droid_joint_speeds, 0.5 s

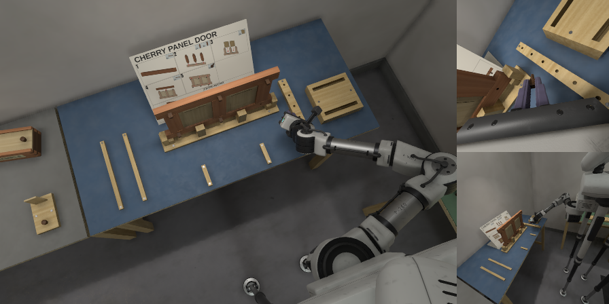R joints 77 99 -114 128 32 -58 -60, 733 -152 95, 67 -20 -72, -57 -75 -33, 11. Torso joints 685. Base. Camera 371 227 1228, 26 -10 -96, -35 -94 0

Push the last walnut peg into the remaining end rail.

[-0.05, -0.30, -0.47, 0.10, -1.66, -0.16, -0.08, 1.00, 0.000, 0.000, 0.000, 0.000]
